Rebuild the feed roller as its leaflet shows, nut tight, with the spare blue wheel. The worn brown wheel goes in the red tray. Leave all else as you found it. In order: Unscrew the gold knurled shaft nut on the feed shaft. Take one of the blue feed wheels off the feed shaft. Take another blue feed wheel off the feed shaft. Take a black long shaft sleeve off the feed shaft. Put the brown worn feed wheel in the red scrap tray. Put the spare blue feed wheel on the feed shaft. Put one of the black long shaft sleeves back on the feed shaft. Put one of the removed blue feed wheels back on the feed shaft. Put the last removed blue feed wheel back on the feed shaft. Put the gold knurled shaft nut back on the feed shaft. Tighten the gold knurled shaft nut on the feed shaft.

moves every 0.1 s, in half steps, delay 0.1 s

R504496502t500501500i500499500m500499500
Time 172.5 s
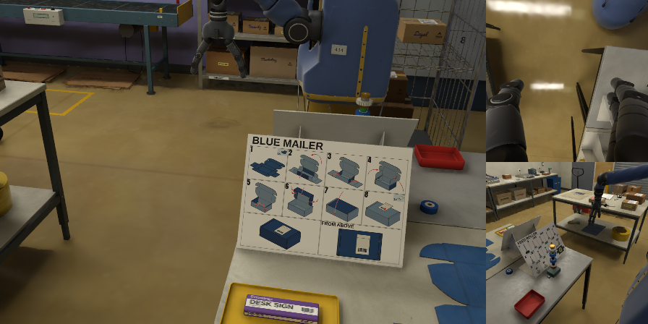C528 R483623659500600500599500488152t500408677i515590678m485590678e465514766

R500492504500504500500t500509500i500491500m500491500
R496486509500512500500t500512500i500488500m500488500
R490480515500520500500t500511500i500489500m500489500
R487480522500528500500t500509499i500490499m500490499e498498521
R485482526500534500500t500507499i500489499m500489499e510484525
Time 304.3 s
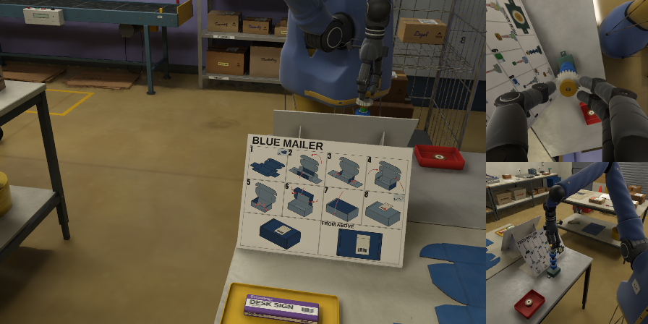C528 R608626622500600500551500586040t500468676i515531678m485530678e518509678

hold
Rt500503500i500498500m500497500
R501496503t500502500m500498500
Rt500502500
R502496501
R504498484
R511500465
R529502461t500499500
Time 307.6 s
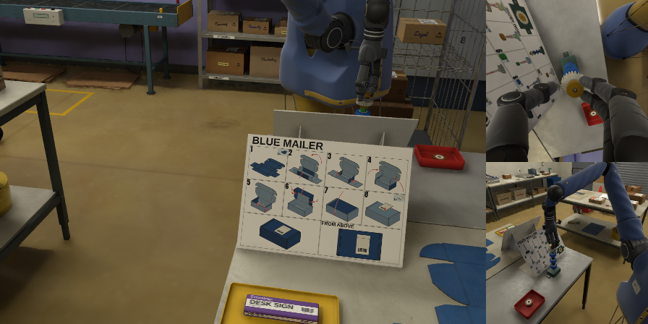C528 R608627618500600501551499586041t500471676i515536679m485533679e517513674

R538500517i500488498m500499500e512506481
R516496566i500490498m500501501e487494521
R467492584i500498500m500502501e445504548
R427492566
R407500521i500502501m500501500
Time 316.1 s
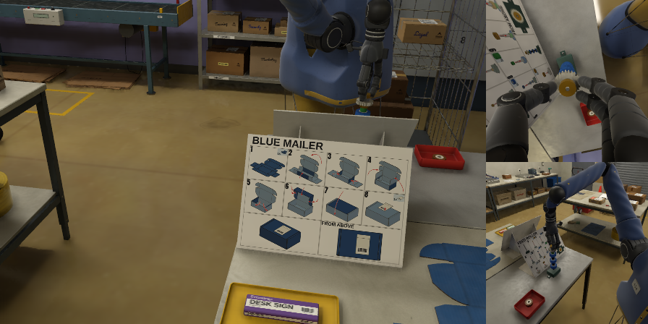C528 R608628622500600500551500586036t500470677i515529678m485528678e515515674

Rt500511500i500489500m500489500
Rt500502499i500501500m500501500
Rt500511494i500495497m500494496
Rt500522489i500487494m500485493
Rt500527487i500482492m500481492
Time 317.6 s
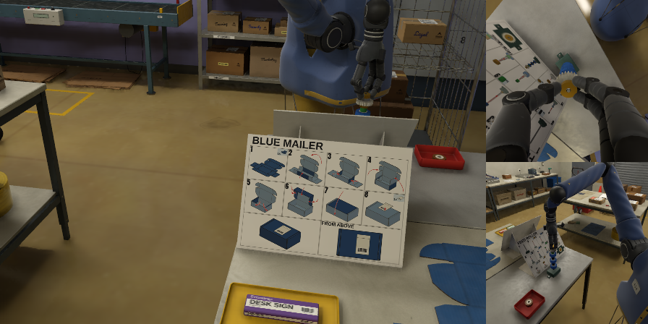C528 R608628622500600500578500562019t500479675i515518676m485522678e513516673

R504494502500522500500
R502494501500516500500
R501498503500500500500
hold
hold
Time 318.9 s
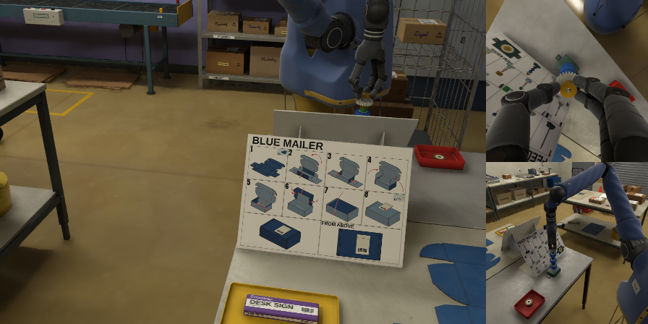C528 R608628622500600500586500552023t500476676i515519677m485524678e513517673

R503492504t500491500i500511500m500509499
R503474504t500483501i500522501m500517500
R502450505t500480501i500523501m500519500
R504428515i500516501
R504420527m500507500
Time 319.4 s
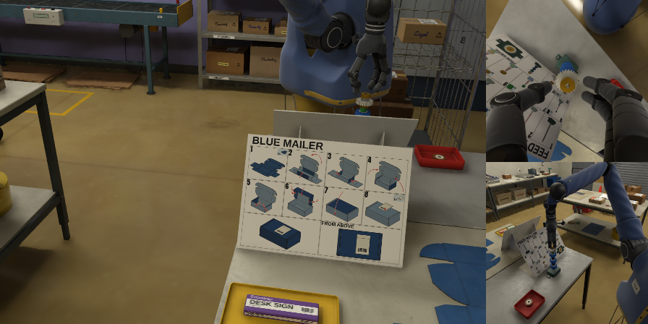C528 R608621622500600500586499551061t500458677i515541678m485541678e513515675

R507426548
R508440564
R506458564
R504472549
R504488527
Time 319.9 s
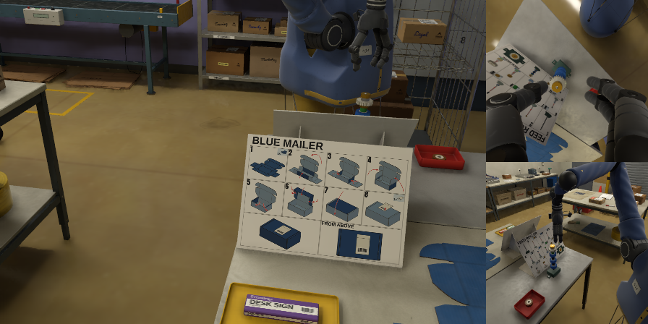C528 R609606635500600499586500551069t500454676i515545678m485545678e512508687

R502494510
R501498503
hold
hold
hold
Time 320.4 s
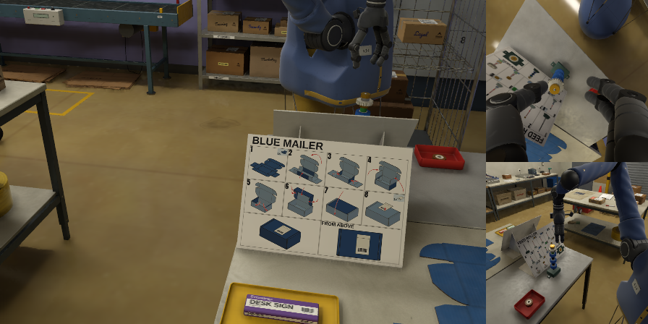C528 R610605637500600500586500551069t500454676i515545678m485545678e512507688

hold
R500498504
hold
hold
hold
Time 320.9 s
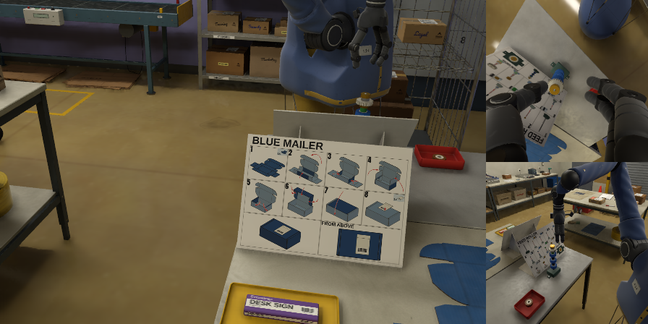C528 R610605637500600500586500551069t500454676i515545678m485545678e511507688

done
